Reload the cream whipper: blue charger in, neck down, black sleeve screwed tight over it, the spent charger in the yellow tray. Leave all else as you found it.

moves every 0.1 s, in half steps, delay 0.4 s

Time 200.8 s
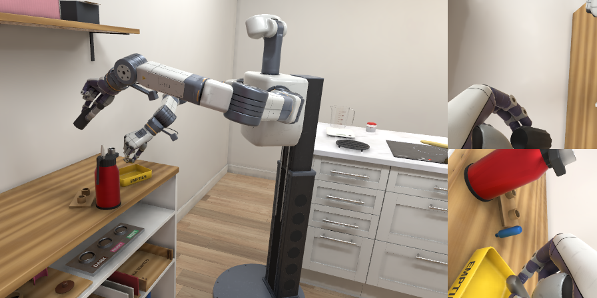C517 R414612565460588524440495420004t515534624i515561625m507545563r490543556l478542551e446555656 L402551494440579486544518412027t515474624i523432625m506432625r490457556l478458551e516531456

hold
hold
R498506501
R497516502
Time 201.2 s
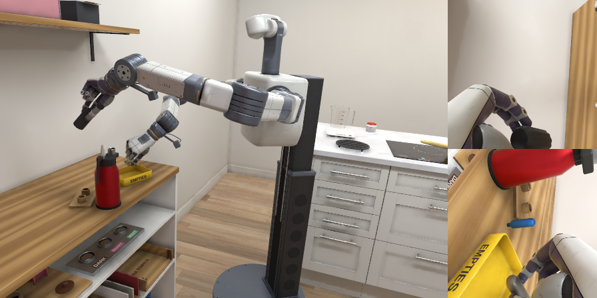C517 R414615568454584530444500417004t515534624i515561625m507545563r490543556l478542551e446555655 L402551494440579486544518412027t515474624i523432625m506432625r490457556l478458551e516531456

R494532505
R493544508
R492548509
R492546509500498500500
R492538506e503512500
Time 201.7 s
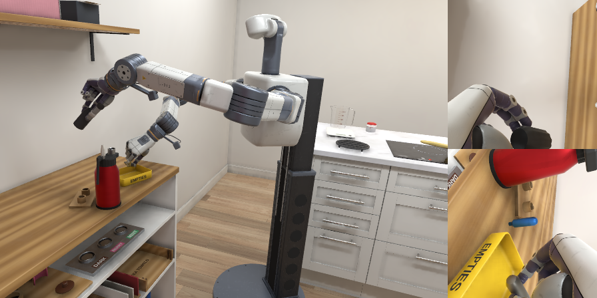C517 R414617568455584530444500417004t515534624i515561625m507545563r490543556l478542551e446556655 L402551494440579486544518412027t515474624i523432625m506432625r490457556l478458551e516531456

R494530505t501508498i501493498
R495518504t500503499i500498499
R498512501t500499500i500501500
R498504501t500497500i500503500
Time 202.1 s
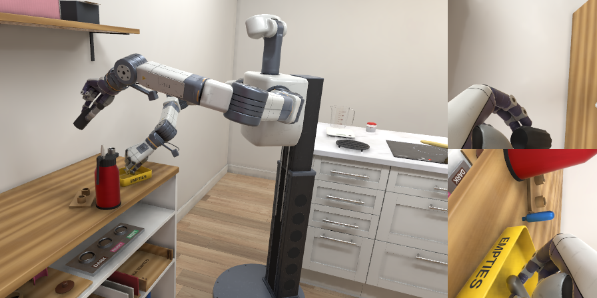C517 R412626570455584530445500417004t515534624i515561625m507545563r490543556l478542551e447561656 L402551494440579486544518412027t515474624i523432625m506432625r490457556l478458551e516531456

Rt500495500i500505500
Rt500492500i500506500m500498503r500498504l501498503 Lt503485496i500508498
Rt500492500i500503500m500498507r500499504l500499503
Rt501493500i500501500m500498507r500498507l500499504
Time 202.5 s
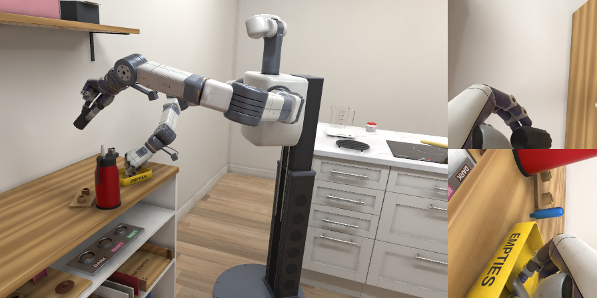C517 R411630571454584530445500417007t515532624i515563625m507545563r490543556l478542551e448563656 L402551494440579486544518412027t515474624i523432625m506432625r490457556l478458551e516531456

Rt501495500m499500506r500500504l500499502
Rm499501504r500500503l500500502
R500498500t500504500i500498500r500499503l501499504
R502494499t500507500i500497500m500501499r500499500l501499502
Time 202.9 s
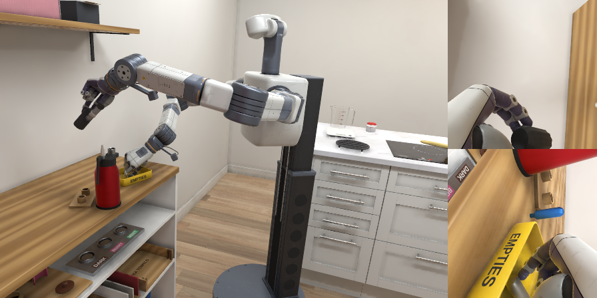C517 R411630571454584530445500417017t515524624i515568625m507543569r490541560l478541554e448563656 L402551494440579486544518412027t516474624i525432625m506432625r490457556l478458551e516531456

R502484496t500507499m500500497r500500498l501500499
R504474495497502500500t500506499i500496499
R502466493492506496500t500497500i500503500m500500502r500500502l500500502
R500464490484512492500t500496501m500500502r500500502l500499503
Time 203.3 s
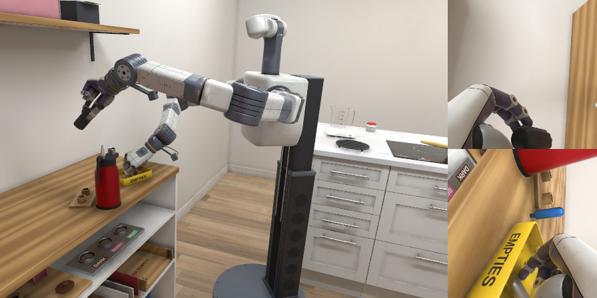C517 R411630571454584530445500417017t515524624i515568625m506543573r490540564l478540558e448563656 L402551494440579486544518412027t516474624i525432625m506432625r490457556l478458551e516531456

R492464486473520487500m500500502r500500502
R482468483463528480500m500500502r500500502
R475472483452536476500e506512515
R471476481445540473500i499500500
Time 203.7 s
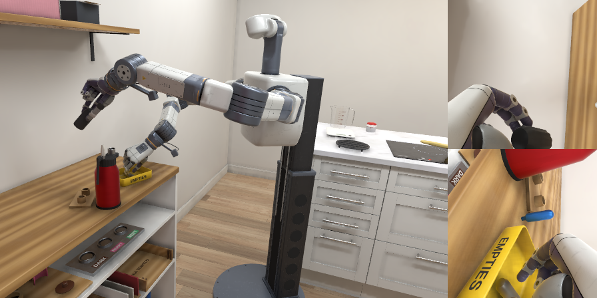C517 R412624569457586527442497419014t515527624i516568625m506543572r490540564l479539559e447561657 L402551494440579486544518412027t516474624i525432625m506432625r490457556l478458551e516531456

R473478480441542471500
R470480480440542470500 Lt501485496
R470482480443542470500
R469484478441542471500e512536503
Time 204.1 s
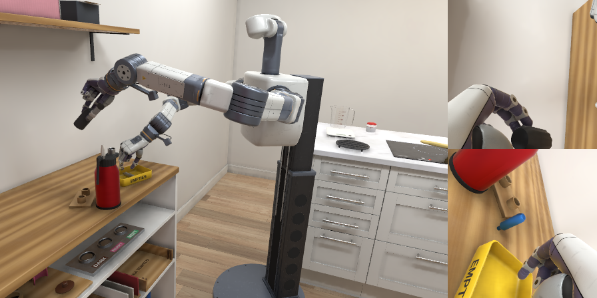C517 R408618565475596508424485436016t515525624i515569625m506543574r490540566l479539559e449563659 L402551494440579486544518412027t516474624i525432625m506432625r490457556l478458551e516531456

R471486474443542473500e513536500
R471488474443542473500
R473488473445540473500
R475490479453534477500
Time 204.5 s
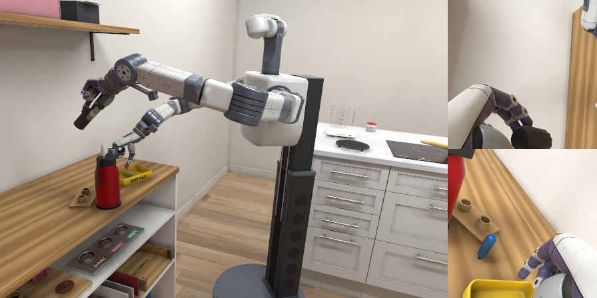C517 R403615559492596473407483468016t515525624i515569625m506543574r490540566l479539559e451570661 L402551495440579486544518412027t516474624i525432625m506432625r490457556l478458551e516531456

R480492483464526482500
R486494488476518488500
R494496492485510494500
hold
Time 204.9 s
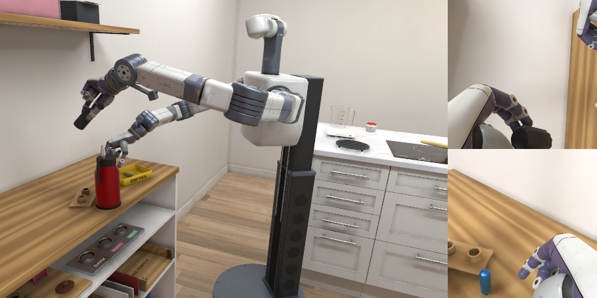C517 R399612554497583445400493495016t515525624i515569625m506543574r490540566l479539559e453576661 L402551494440579486544518412027t516474624i525432625m506432625r490457556l478458551e516531456

hold
hold
hold
R500506493
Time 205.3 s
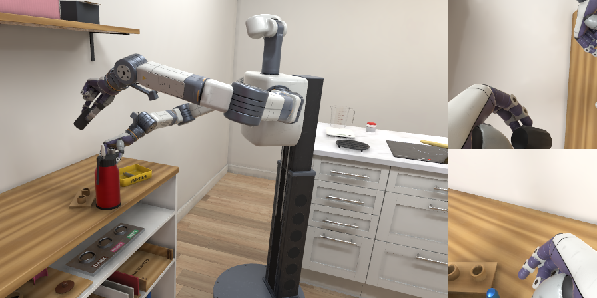C517 R396611551496574433400500507016t515525624i515569625m506543574r490540566l479539559e455581659 L402551494440579486544518412027t516474624i525432625m506432625r490457556l478458551e516531456

R500514487
R501528474
R501536467e501514467
R501538464500502500500e501514464
R499536468
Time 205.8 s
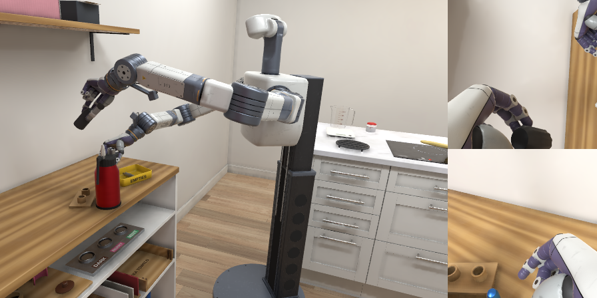C517 R396612550496574433400500507016t515525624i515569625m506543574r490540566l479539559e455582658 L402551495440579486544518412027t516474624i525432625m506432625r490457556l478458551e516531456

R500530473
R499524478t500505500i500496500
R499516486
R498512491t500505500i500496500
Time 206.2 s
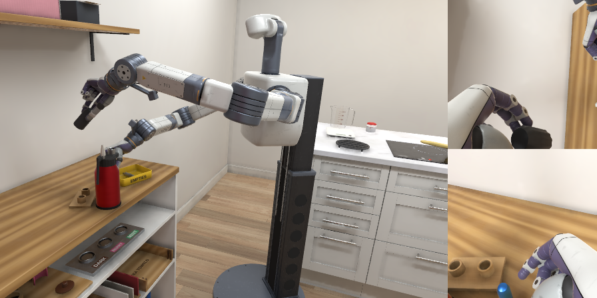C517 R396619544495574433400500507016t515525624i515569625m506543574r490540566l479539559e456585651 L402551494440579486544518412027t516474624i525432625m506432625r490457556l478458551e516531456

R499506496t500504500i500496500
Rt500504500i500496500
Rt500504500i500496500
Rt500504500i501496500
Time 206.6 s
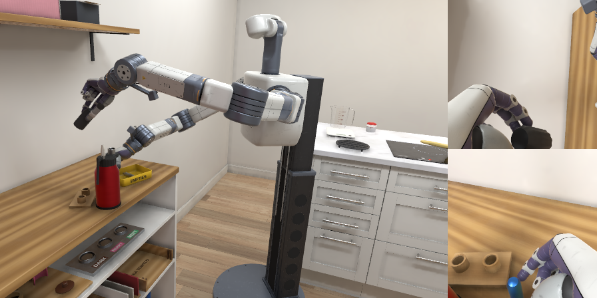C517 R396622541495574433400500507010t515529624i515566625m506543574r490540566l479539559e456587648 L402551494440579486544518412027t516474624i525432625m506432625r490457556l478458551e516531456

Rt500502499i500497499
Rt500506498i501494498m500500499r500500498l500500499
Rt501511496i502490496m500500497r500500497l501500497
Rr500500497
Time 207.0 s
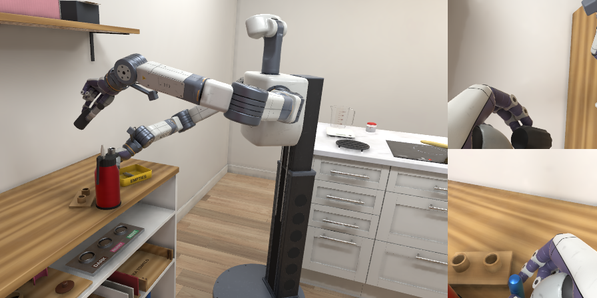C517 R396623540495574433400500507005t515533625i515563626m506543574r490540566l479539559e456587647 L402551494440579486544518412027t516474624i525432625m506432625r490457556l478458551e516531456

Rt501511497i501490497m500500497r500500497l501501497
Rm500500497r500500497
Rm500500497r500500497l500500498
R500496500m500500497r500500497l500500498
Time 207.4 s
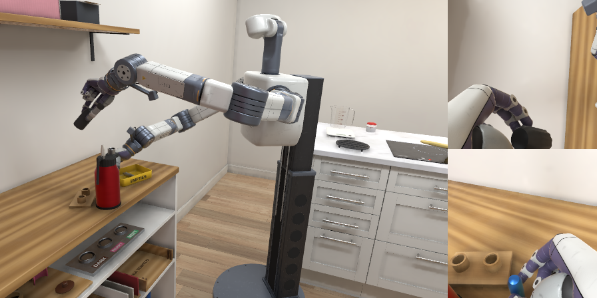C517 R396623540495574433400500507004t515534624i516562625m506543572r490540564l479539557e456587647 L402551494440579486544518412027t516474624i525432625m506432625r490457556l478458551e516531456

R500492500
R502480499m500500497r500501497l500501498
R502464496
R502440493m500500497l500501498
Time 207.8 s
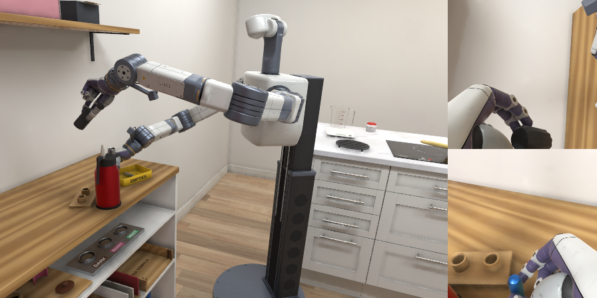C517 R396623540495574433400500507003t515534624i515562625m506543568r490540560l479540554e456587647 L402551494440579486544518412027t516474624i525432625m506432625r490457556l478458551e516531456

R507416490m500501498r499501499e480462500
R510394487e475450496
R514376482e473444490
R518370477m500501499r500502499l500501500e473442480
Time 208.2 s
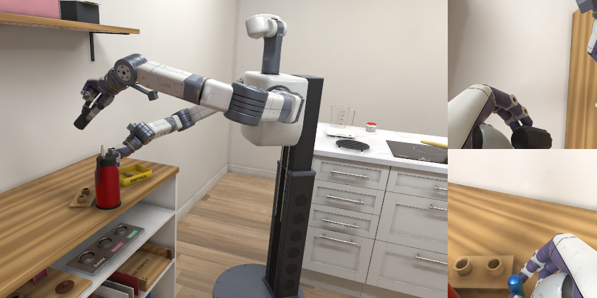C517 R396616540495574433400500507003t515534624i515562625m506544565r490541557l478541552e455585647 L402551494440579486544518412027t516474624i525432625m506432625r490457556l478458551e516531456

R522366469e473436467
R527374460e477438459
R535390449e483444448
R539420449e489458446
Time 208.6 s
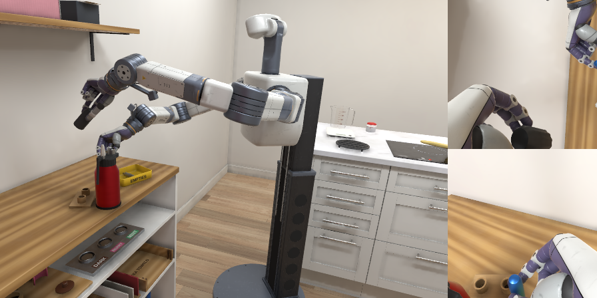C517 R398597537495574433400500508004t515534624i515562625m506544563r490542557l478541551e451577647 L402551495440579486544518412027t516474624i525432625m506432625r490457556l478458551e516531456

R537448450e496474451
R530480460e500488463
R521500472
R512512486
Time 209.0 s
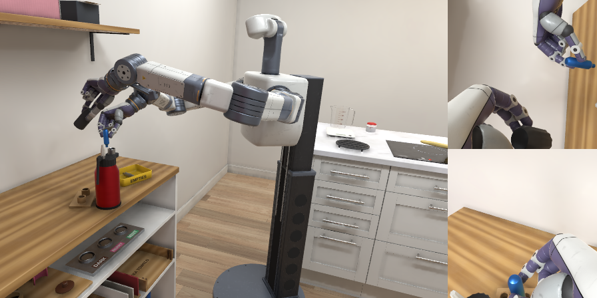C517 R405572528495574433400500507004t515534624i515562625m506545562r490543556l478542551e446564636 L402551494440579486544518412027t516474624i525432625m506432625r490457556l478458551e516531456

R505514496
R500508500
R500504500
hold
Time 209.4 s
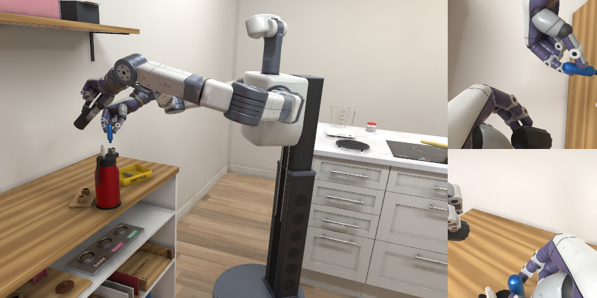C517 R409570522495574433400500507004t515534624i515562625m506545562r490543556l478542551e446562631 L402551494440579486544518412027t516474624i525432625m506432625r490457556l478458551e516531456

hold
hold
R501502502498500501500
R501504502
R501510502496500501500
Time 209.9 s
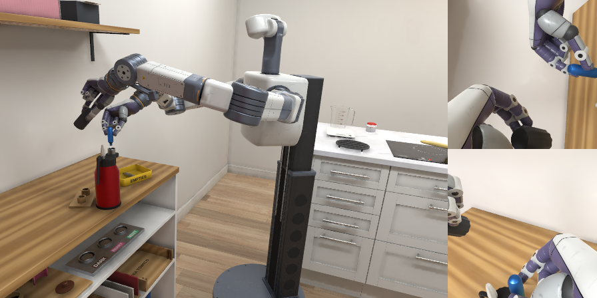C517 R410572522495574433400500507004t515534624i515562625m506545562r490543556l478542551e447563631 L402551494440579486544518412027t516474624i525432625m506432625r490457556l478458551e516531456

R501514502
R501522502496500501500
R501524502
R501524502
R500518500t501508498i501493498
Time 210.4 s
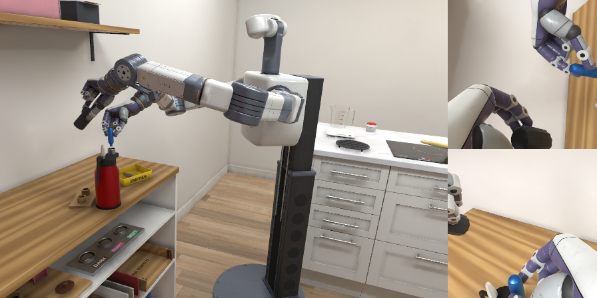C517 R410573522495573432400500507004t515534624i515562625m506545562r490543556l478542551e447565632 L402551494440579486544518412027t516474624i525432625m506432625r490457556l478458551e516531456

R500514500t500503499i500497499
R500508500t500499500i500501500
R500504500t500497500i500503500 Lt500485496i498508498
R500502500t500495500i500505500
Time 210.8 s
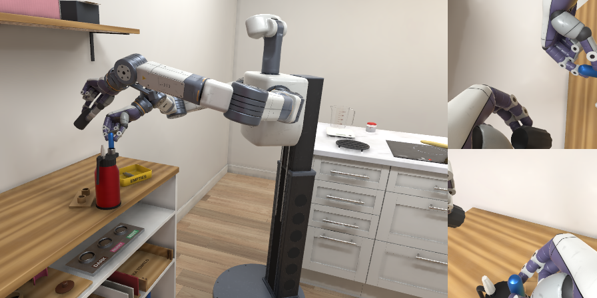C517 R410577522495572431400500507004t515534624i515562625m506545562r490543556l478542551e448568633 L402551494440579486544518412027t516474624i525432625m506432625r490457556l478458551e516531456

Rt500491500i500507500m500499505r500498503l501498503
Rt500493500i500504500m500499506r500499503l500499503
Rm500500506r500498506l500499504
Rm500500506r500499504l500499502
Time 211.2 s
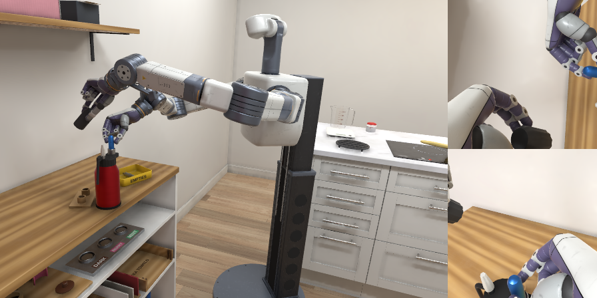C517 R410579522495572431400500507008t515532624i515564625m506545562r490543556l478542551e448569633 L402551494440579486544518412027t515474624i524432625m506432625r490457556l478458551e516531456

Rm500499505l500500502
R500496503t500488500i499512500m500499504r500500502l500500502
R500492507t500485500i499515500r500500502
R500488517498500501500i500512500r500500502l501500502
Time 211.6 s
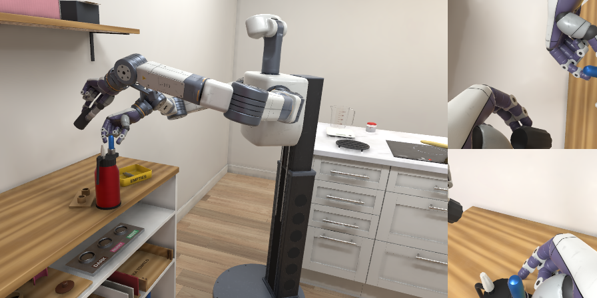C517 R410579522495572431400500507018t515524624i515570625m506544570r490541562l478540555e448569633 L402551494440579486544518412027t515474624i524432625m506432625r490457556l478458551e516531456

R504488529496502501500r500500502
R509512538485510504500t500492500i500507500e506526545
R515548544474518505500t500482500i500517500l500499501
R523588545460524507500t500480499i500519499
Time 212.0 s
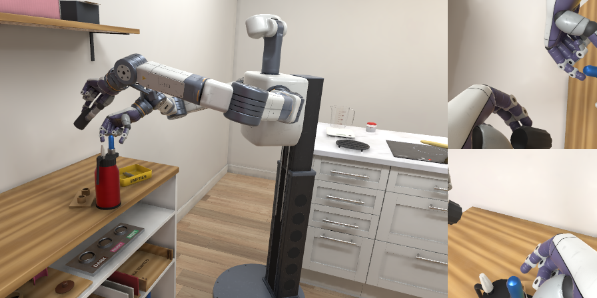C517 R410578523494572431400499507037t515511624i515583625m506543574r490541564l478540557e448569634 L402551494440579486544518412027t515474624i524432625m506432625r490457556l478458551e516531456

R528610544453528507500i501513498
R529604536456526508500l501500501e578620544
R525582527468520507500 Lt502485496i498508498
R514546515481512504500
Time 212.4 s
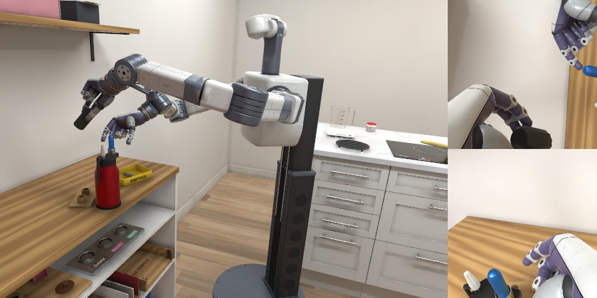C517 R412585531485560422402498518064t515493624i515601625m506543574r490541565l478539559e452580644 L402551494440579486544518412027t515474624i524432625m506432625r490457556l478458551e516531456

hold
hold
hold
hold
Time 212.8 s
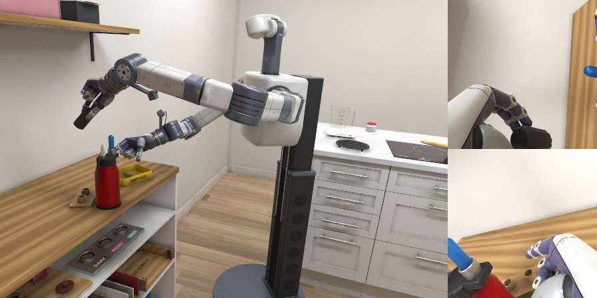C517 R416599536472541413405499531071t515488623i516606624m506543574r490541566l479539560e463596650 L402551495440579486544518412027t515474624i523432625m506432625r490457556l478458551e516531456

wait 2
Rm500500502r500499501
Ri502500500m499502514r500498506l500499501
Ri504500500m498512534r499503529l501497516
Ri505500501m498542546r496532551l499511539
Ri503501500m499554533r497557546l493545545
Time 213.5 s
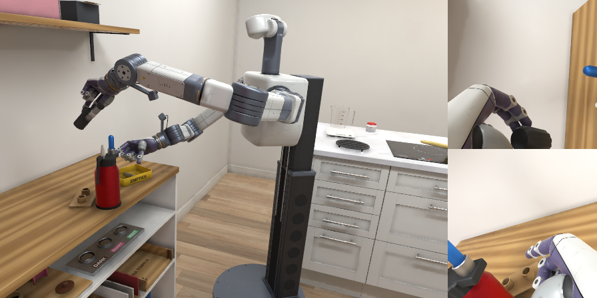C517 R416600537470539413405500532071t515488623i516606624m506543574r490541566l479539560e465599650 L402551494440579486544518412027t515474624i523432625m506432625r490457556l478458551e516531456

Rm500547514r499554524l492565524
Rm500525501r501532505l495547503
Rm500510500r501517498l499523493
Rt500501500i500497501m499500500r500507498l500506497
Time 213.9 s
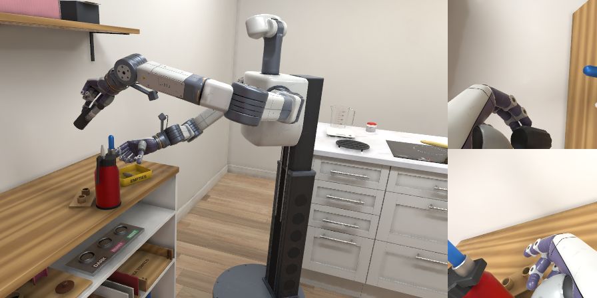C517 R416600536471539413405500532084t515488623i520606624m504569620r488556611l479542591e465599650 L402551494440579486544518412027t515474624i523432625m506432625r490457556l478458551e516531456

R498504494t500503501i500495502m500498500r500502498 L501500502502494499500
R496508485i500497501l500499501 L502500506504486499500
R492514469r500499500l500499501 L502500513510470497500
R485522454l500501500 L503500520517454492500e506458505
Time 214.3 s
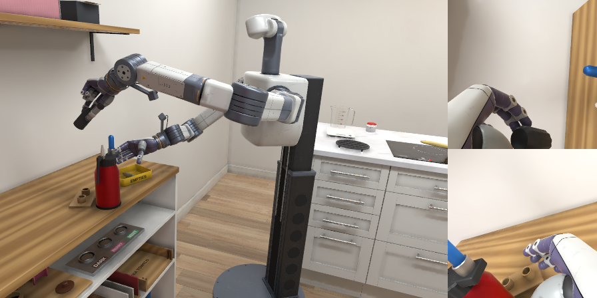C517 R416600536471539413405500532096t515488623i521606624m504605625r488604622l472601604e465599650 L402551494440579486544518412027t515474624i523432625m506432625r490457556l478458551e516531456

R480526440l500501500 L505500526521444492500
R477528435498502501500e500500433 L504500529523438491500e491466514
R477528435e500498433 L504502529524436489500e478482517
R478528437 L503500530526430491500
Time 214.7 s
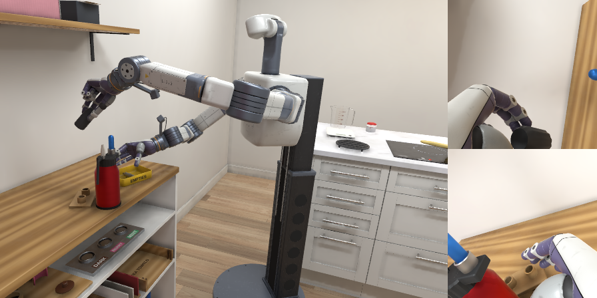C517 R415602533471539413405500532095t515491624i520600626m504603625r488604621l472601604e465599647 L403551496444581482556521420027t515474624i523432625m506432625r490457556l478458551e517529456

R482528441 L501500529526428491500
R485522454 L503500530526428491500
R488516464t500509500i501496499m500491500r500492500l500497502 L503498530527426490500
R492510479t500512500i501493499m500488500r500488500l500494503 L504498529527426490500e448470554
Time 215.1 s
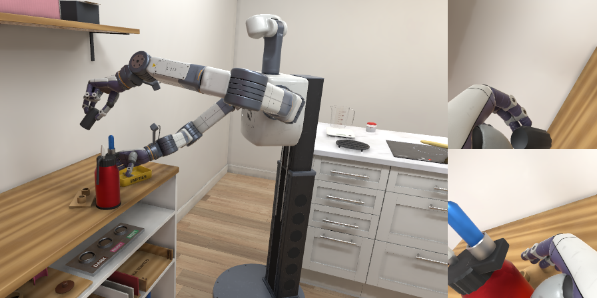C517 R410608520470539413405500533095t515491624i520600626m504603625r488603622l472602603e465600635 L404552501459588475584526452027t515474624i523432625m506432625r490457556l478458551e516523459

R495506486t500511500i500491499m500488500r500488500l500493503 L504498529529426489500e447468559
R498502494t500510500i500490500m500489500r500489500l501492503 L505498531528426487500
Rt500512501i500496501m500498500r500498500 L504498529526428488500
Rt502533498i500488501m500494500r500496500 L506500528526428488500
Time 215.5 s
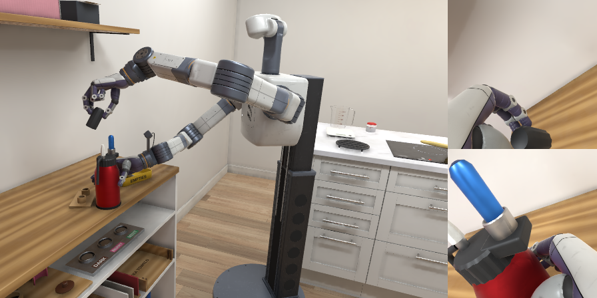C517 R408612511470539413405500533085t515497625i521596626m504598625r488598622l472600604e467599625 L406552506477594475597524501027t515474624i523432625m506432625r490457556l478458551e507519466

Rt504551490i499478499m500489499r500494500l500499501 L506504525526428488500
Rt504552488i499475498m500486498r500492500 L505506524526428488500e458492564
Rt504552487i499473498m500483498l500497501 L504510522526430488500
Rt504551487r501491500 L504512519524434489500
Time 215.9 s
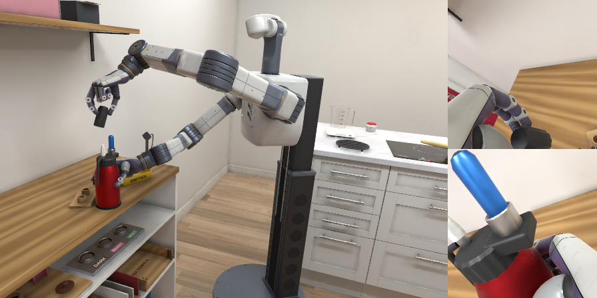C517 R407612510470539413406500533073t515502624i521590626m504591625r488591621l473592608e467599623 L407552513494599486585513551027t515474624i523432625m506432625r490457556l478458551e497514477

L504516519523442491500
L504522512517456492500
L502522509511470494500
L501520502
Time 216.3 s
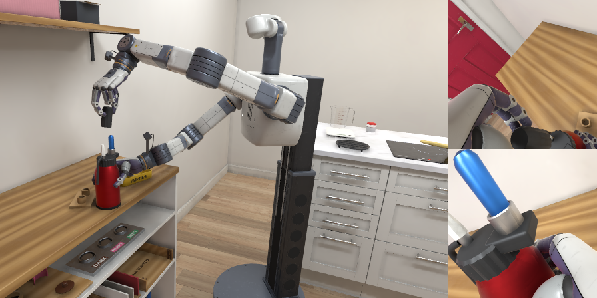C517 R407612510470539413405499533070t515505625i521589626m504591625r487592621l473589609e467599623 L409554518504600506547492588027t515474624i523432625m506432625r490457556l478458551e488514491

L498514501
L500508500500500500500
hold
hold
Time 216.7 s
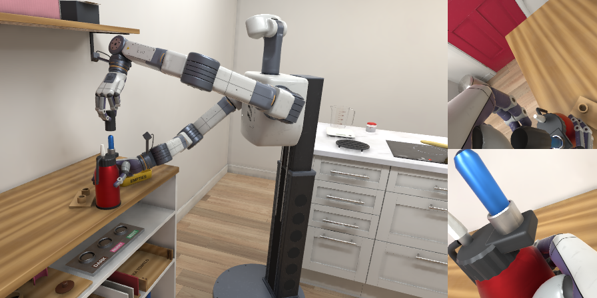C517 R407612510470539413406499533070t515505625i521589626m504591625r487592621l473589609e467599623 L410557521506599516526483595027t515474624i523432625m506432625r490457556l478458551e485516494

L497504500
L497510500
L497522500
L499534498
L499546498
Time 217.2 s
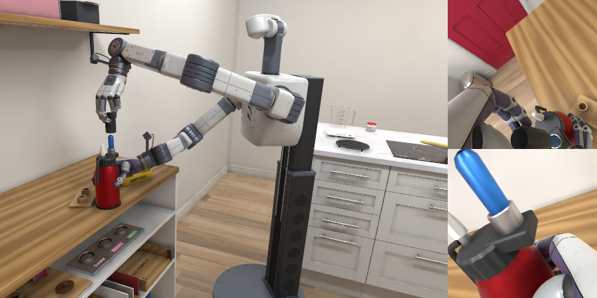C517 R407612510470539413406499533070t516505625i521589626m504591625r487592621l473589609e467599623 L410559521506599516525483595027t515474624i523432625m506432625r490457556l478458551e484517495

Rt502551487 L500552500e497518492
L500550500
L500542500
L500534500
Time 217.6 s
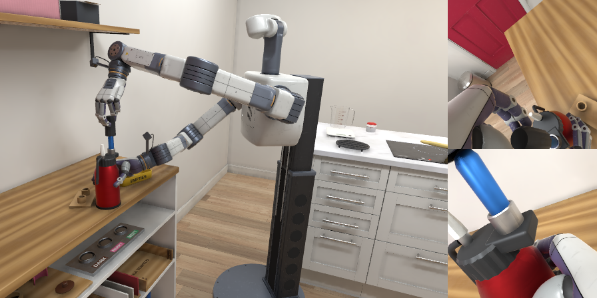C517 R407612510470539413406499533070t516505625i521589626m504591625r487592621l473589609e467599623 L409562520506599516526483595027t515474624i523432625m506432625r490457556l478458551e484519494

L500526500
L500518500
L500512500
L498508501
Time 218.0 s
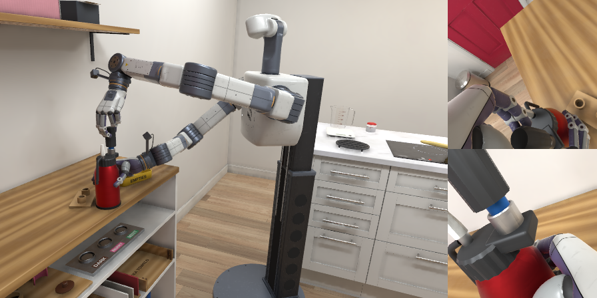C517 R407612510469539413406499533070t515505625i521589626m504591625r487592621l473589609e467599623 L409573520506599516526483595027t515474624i523432625m506432625r490457556l478458551e483524492

Rl500497501
hold
hold
L497504500500542500500
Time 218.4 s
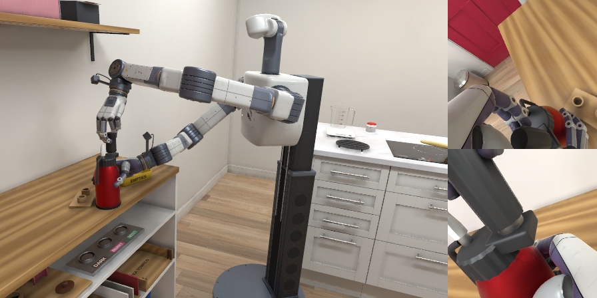C517 R407612510469539413406499533070t515505625i521589626m504591625r487592621l473589609e467599623 L409576520506599516526483595027t515474624i523432625m506432625r490457556l478458551e483525492

L498504501500584500500e529498451
L498504501500616500500
L498504501500622500500
L498504504500624500500t500485496i500507498e539518441
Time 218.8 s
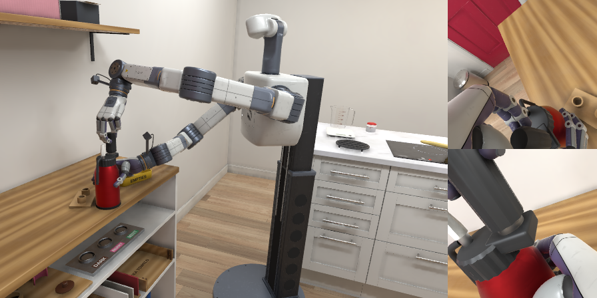C517 R407612510469539413406499533070t515505625i521589626m504591625r487592621l472588609e467599623 L409576520506599516526483595027t515474624i523432625m506432625r490457556l478458551e483525492

L498504504498624501500
L501502504500624500500
L501502502500620500500
L501504502501618502500e503534488
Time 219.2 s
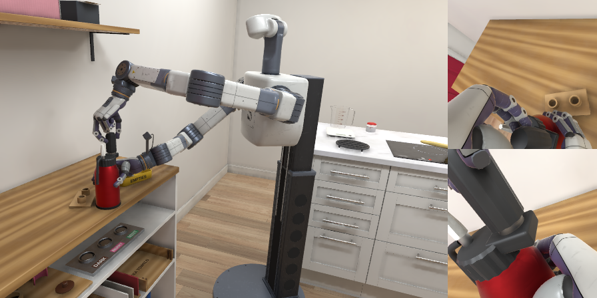C517 R407612510469539413406499533070t515505625i521589626m504591625r487592621l472588609e467599623 L409576521515599508584483552027t516475624i523432625m506432625r490457556l478458551e489526482

L502504503501618502500
L502502503500620500500
L504502502502620499500
L503504500502620499500e457516549
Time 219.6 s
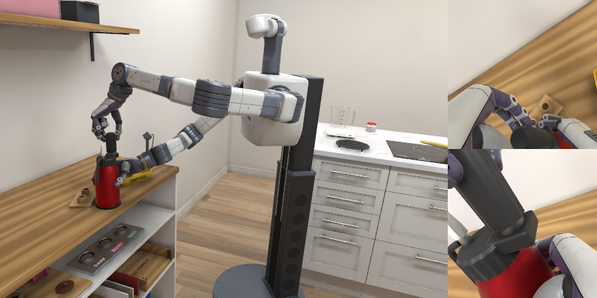C517 R407612510469539413406499533070t515505625i521589626m504591625r487592621l472588609e467599623 L409576521515598492593483467027t515474624i524432625m506432625r490457556l478458551e494533474

L503504500502622499500
L504502499500622500500
L504504499500618500500t501487497i499507499
L503504500499584498500t500494499i499503500m500503499
